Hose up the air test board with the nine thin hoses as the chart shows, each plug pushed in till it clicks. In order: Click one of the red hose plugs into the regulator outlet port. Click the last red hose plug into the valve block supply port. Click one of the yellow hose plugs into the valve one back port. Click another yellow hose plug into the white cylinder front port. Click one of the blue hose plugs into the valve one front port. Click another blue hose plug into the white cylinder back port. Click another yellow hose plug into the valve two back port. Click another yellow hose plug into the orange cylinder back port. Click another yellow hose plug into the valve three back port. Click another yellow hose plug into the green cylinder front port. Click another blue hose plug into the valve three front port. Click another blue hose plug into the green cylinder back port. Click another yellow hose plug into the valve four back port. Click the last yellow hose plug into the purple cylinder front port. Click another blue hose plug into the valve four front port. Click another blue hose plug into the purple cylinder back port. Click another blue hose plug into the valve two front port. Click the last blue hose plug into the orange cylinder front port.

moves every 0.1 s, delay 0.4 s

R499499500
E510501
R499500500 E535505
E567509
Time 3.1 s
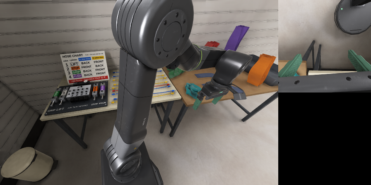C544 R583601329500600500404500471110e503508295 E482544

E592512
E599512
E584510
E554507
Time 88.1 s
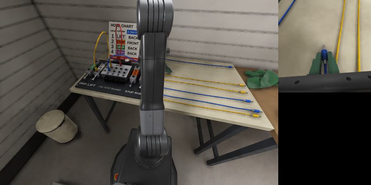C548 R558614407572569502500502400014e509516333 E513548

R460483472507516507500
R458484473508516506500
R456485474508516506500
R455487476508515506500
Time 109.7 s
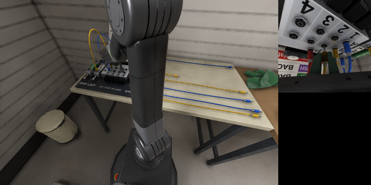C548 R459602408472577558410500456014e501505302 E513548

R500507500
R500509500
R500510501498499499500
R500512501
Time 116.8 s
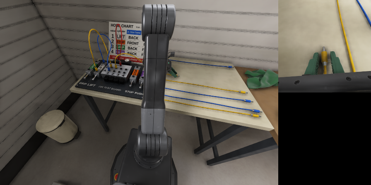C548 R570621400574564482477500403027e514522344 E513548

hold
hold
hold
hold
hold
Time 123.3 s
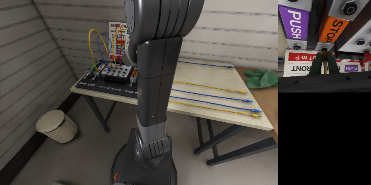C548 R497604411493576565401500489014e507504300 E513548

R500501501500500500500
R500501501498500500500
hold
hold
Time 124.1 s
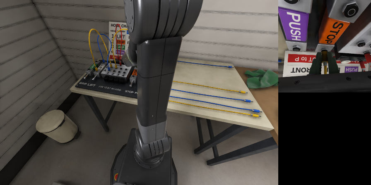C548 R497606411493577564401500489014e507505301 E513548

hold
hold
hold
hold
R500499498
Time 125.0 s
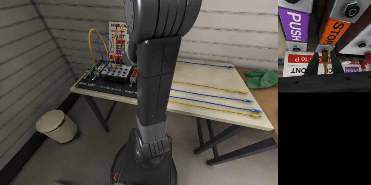C548 R497606411493577563401500489027e507505301 E513548

R507492477492506506500
R509495480489508508500
R510497484488509509500
R513497488488510510500
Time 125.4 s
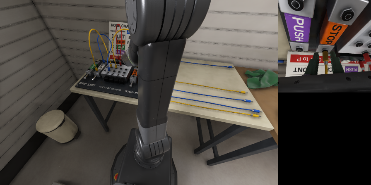C548 R498604407493578562400499490027e508504296 E513548

R514497490488510511500
R514497492489511511500
R515497493490511511500
R515498494490511511500
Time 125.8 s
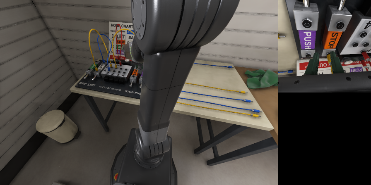C548 R501601398490585552401487503027e511503288 E513548

R515498494489511510500
R515498495490511510500
R515498496490512510500
R514499495490512510500
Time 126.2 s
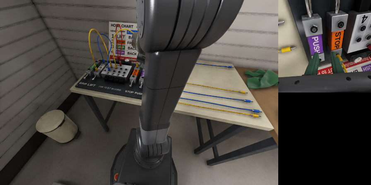C548 R509600393481591538408470524027e512503290 E513548

R514501495490512510500
R514501496490512510500
R513502497490512509500
R513503498490512509500
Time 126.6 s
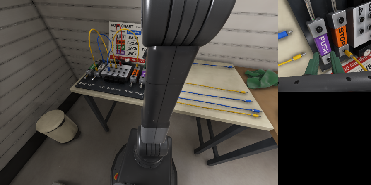C548 R514599392473592529418463543027e513503293 E513548

R514503498490513509500
R514503498490513508500
R513503498490512508500
R514502499490512509500
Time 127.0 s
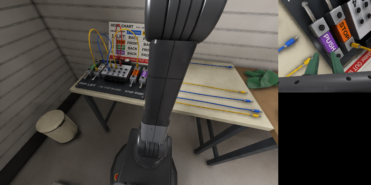C548 R520599390464591521434459563027e515504298 E513548

R514503500490513509500
R514503500490513508500
R513503500490513508500
R513502500490513509500
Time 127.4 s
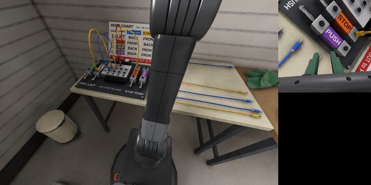C548 R527601389454588514456464582027e519506307 E513548

R514503500490512509500
R514504501490512509500
R513505501491513509500
R513505501492513509500
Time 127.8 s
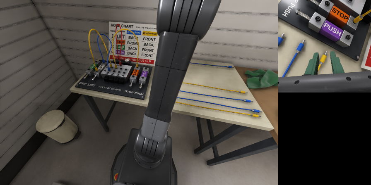C548 R533602389445583511478473594027e525508313 E513548

R513506501492513510500
R511507502492513511500
R506510503494511510500
R501512503496509508500
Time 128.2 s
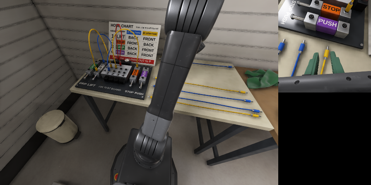C548 R539604390436576511500485599027e531511319 E513548

R497511502497506505500
R496507501
R496503500
hold
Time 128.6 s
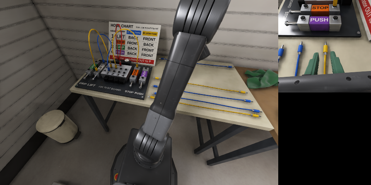C548 R543608391428567515518497598027e536514323 E513548

hold
hold
hold
hold
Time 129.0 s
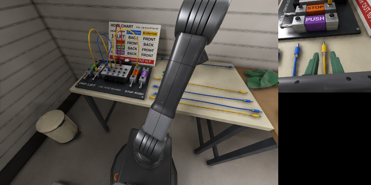C548 R542611392426565518523500597027e538515325 E513548

R499500498
hold
R499499499
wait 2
R492504501500501501500
R485508502
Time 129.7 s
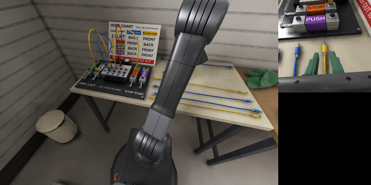C548 R542611392426565518523500597027e538515325 E513548

R481511503
R481512503
R486512503
R492511501
R496509500
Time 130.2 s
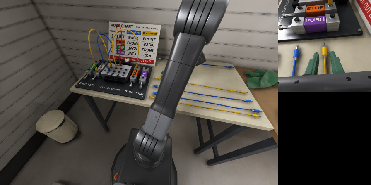C548 R538614392425564518524500597027e537515326 E513548

R498506500
R499503499
hold
hold
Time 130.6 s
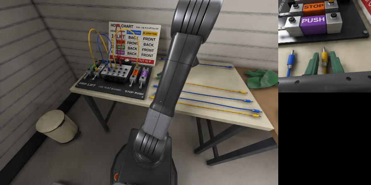C548 R533619394425564518524500597027e536516328 E513548

R499499500501500500474
hold
R500499499500500500500
hold
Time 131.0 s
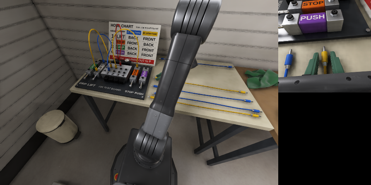C548 R532621394425564518524500597027e536517329 E513548

hold
hold
hold
R499494499
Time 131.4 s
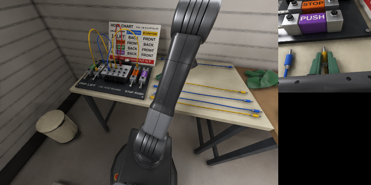C548 R532621394425564518524500597014e536517329 E513548

R499488499500499498500
R499481497501497495500
R497477495502494492500
R494478492502491489500
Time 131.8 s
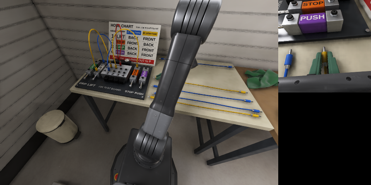C548 R532621394425564518524500597014e536517329 E513548

R491481490503489487500
R488483489505488486500
R485484489506488486500
R483486489506488487500
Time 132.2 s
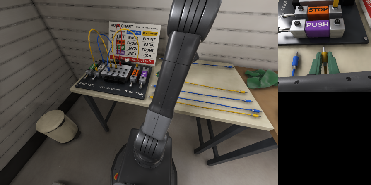C548 R531611392432572514515496599014e530512321 E513548

R482488490507488487500
R482489491507488487500
R481490491508488488500
R479491491508488489500
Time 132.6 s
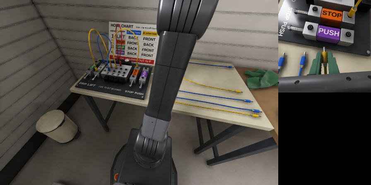C548 R525604387446584509495486599014e521507310 E513548

R478492491509488489500
R478492492509488489500
R477493493509488489500
R476494494509487489500
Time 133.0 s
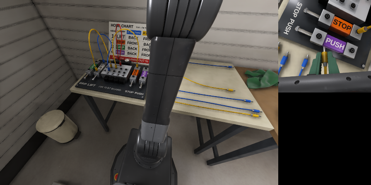C548 R518601384459591510476479595014e515505301 E513548

R475495494509487490500
R475496494509488490500
R474497495509488489500
R473497498509487489500
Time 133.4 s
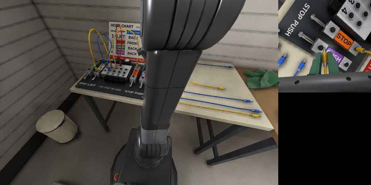C548 R508597381474595516454473585014e512503289 E513548

R472498501508487490500
R472498503508487490500
R473499506509487489500
R473498510509487489500
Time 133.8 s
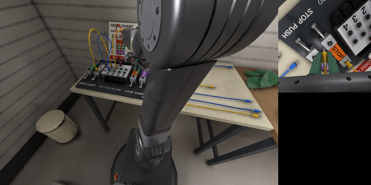C548 R494596379487596527432472568014e514503279 E513548

R474498513508487490500
R475498516508487490500
R477498519509487490500
R479498522509487490500
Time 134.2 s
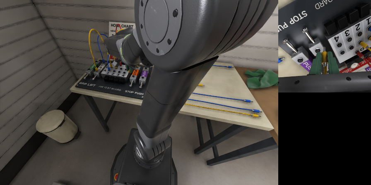C548 R484595381496593536417477552014e514503280 E513548

R481498524510488490500
R486500528510488490500
R492502530510488491500
R498507527509490494500
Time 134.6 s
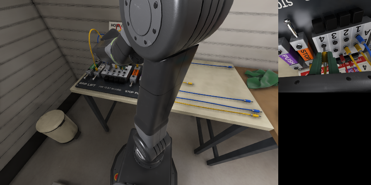C548 R472594391503587548405488529014e508503289 E513548

R501511520507493496500
R502511511504496498500
R501509503
R501504500
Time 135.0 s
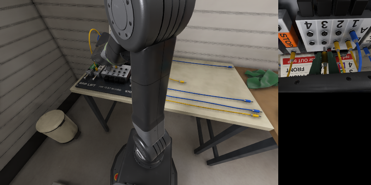C548 R467595402505580560401497512014e503504295 E513548

hold
hold
hold
hold
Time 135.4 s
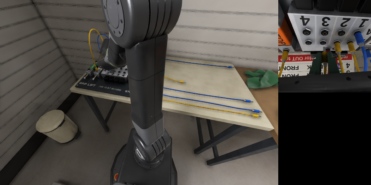C548 R467600406504577564400499507014e500505300 E513548

R502499500
R503499500
hold
hold
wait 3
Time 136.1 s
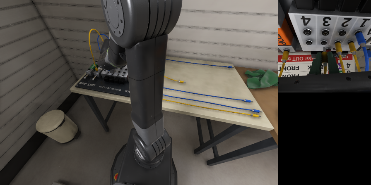C548 R468600406504577564400499507014e500505300 E513548

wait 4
R500501499500500499500
R500504499
R500505499
R501505499
R501505499
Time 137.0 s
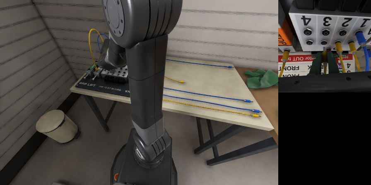C548 R468600406504577564400499507014e500505300 E513548

R500505499
R500505499
R501506500
R501507500499500500500
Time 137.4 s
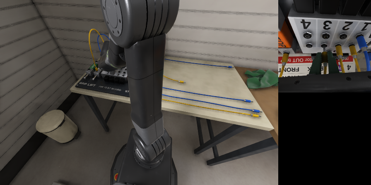C548 R468602406505577564400500507014e499505301 E513548

R500508500
R500507500499500500500
R501509501
R501511501498500500500
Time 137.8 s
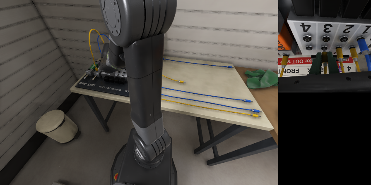C548 R468604406505577564400500507014e498506303 E513548

R501512501
R501513501
R501513500
R501515501
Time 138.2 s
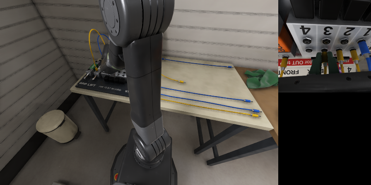C548 R468605406505577564400500507014e498506304 E513548

R500501501498500500500
hold
hold
hold
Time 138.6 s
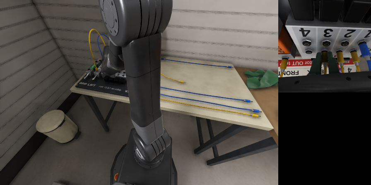C548 R467606406505576565400500507014e497506305 E513548

hold
hold
R501501500499500500513
hold
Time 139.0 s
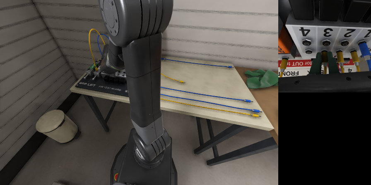C548 R468606406505577563400501508014e498506304 E513548

R501501499
hold
hold
R500499499
R500496496
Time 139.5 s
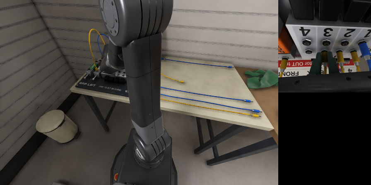C548 R468606406505578563400501508024e498506304 E513548

R500494490
R500491480497498499500
R501489471494497498500
R506490467490495496500
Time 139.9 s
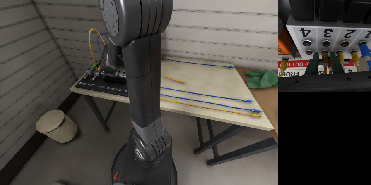C548 R468606405505578563400501508027e498506304 E513548

R514493467486493494500
R522495472485492493500
R530497477485491493500
R535498483485491492500
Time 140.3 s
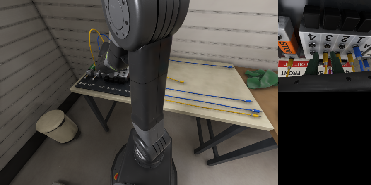C548 R468602396505581558400503504027e501504297 E513548

R538499486485491491500
R541500489485491490500
R543500491486491490500
R545501493486491490500
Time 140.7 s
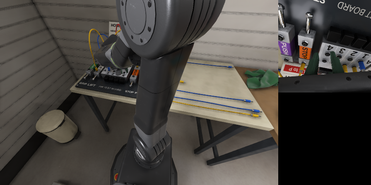C548 R480600383508592537402514487027e509503288 E513548

R546501494487491490500
R548501495487490490500
R549500495486490490500
R550500496486490491500
